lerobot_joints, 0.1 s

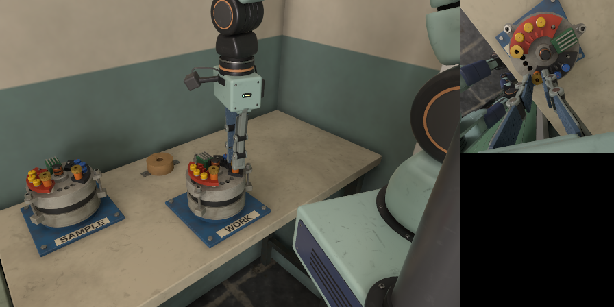R joints -21 19 5 127 -3 33 -66, 363 164 146, 0 0 -100, 100 8 0, 18. Torso joints 377. Base. Camera -203 349 513, 82 -25 -52, -29 -96 0
{"j1.pos": -21.3, "j2.pos": 19.3, "j3.pos": 5.4, "j4.pos": 127.4, "j5.pos": -2.9, "j6.pos": 33.5, "j7.pos": -65.7, "grip.pos": 13, "t1.pos": 376.5, "forward.pos": 0.0, "left.pos": 0.0, "turn_left.pos": 0.0}

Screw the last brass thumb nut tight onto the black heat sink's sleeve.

{"j1.pos": -27.1, "j2.pos": 19.3, "j3.pos": -0.9, "j4.pos": 127.3, "j5.pos": 0.1, "j6.pos": 33.6, "j7.pos": -40.5, "grip.pos": 0, "t1.pos": 376.6, "forward.pos": -0.1, "left.pos": 0.0, "turn_left.pos": 0.0}
